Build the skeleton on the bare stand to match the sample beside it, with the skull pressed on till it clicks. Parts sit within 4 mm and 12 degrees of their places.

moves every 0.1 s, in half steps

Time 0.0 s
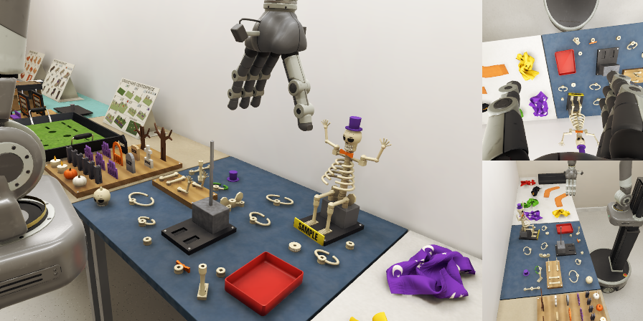C522 R521539425500600500441500581152t500408676i530590678m500590678r470590678e433454383

hold
Ri500503499r500503499
Ri500513494r500513494
Ri500520490r500520490
Ri500528483r500528483
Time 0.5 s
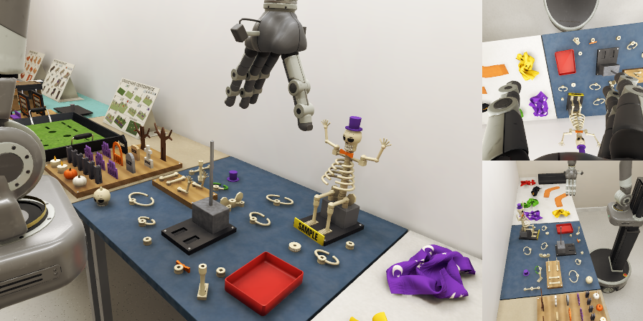C522 R521539425500600500441500581152t500408676i530606671m500590678r470606671e433454383

Ri500522485r500522485
Ri500511491r500511491
Ri500505495r500505495
Ri500504497r500504497
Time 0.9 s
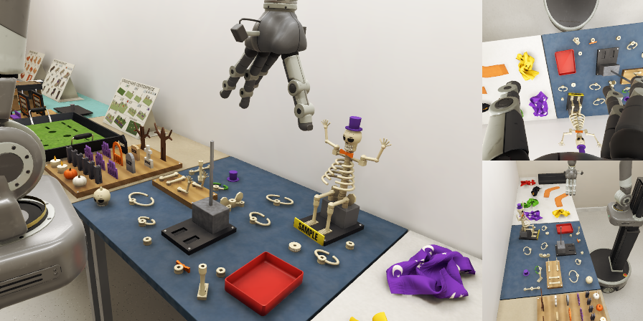C522 R521539425500600500441500581152t500407676i530622659m500590678r470622659e433454383

hold
B500500502
B500500508
B500500517
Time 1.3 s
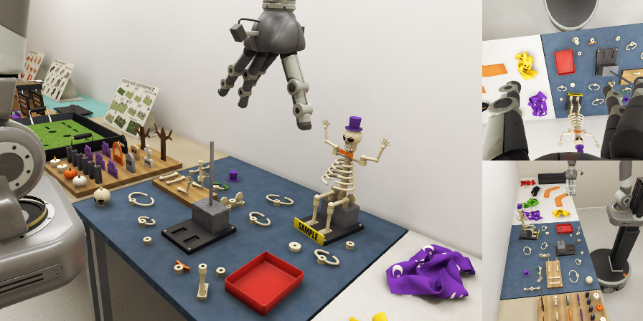C522 R520539426500600500440500580152t500407676i530625657m500590678r470625657e432454383

B500500526
R499500502 B500500534
B500500541
R499500502 B500500548
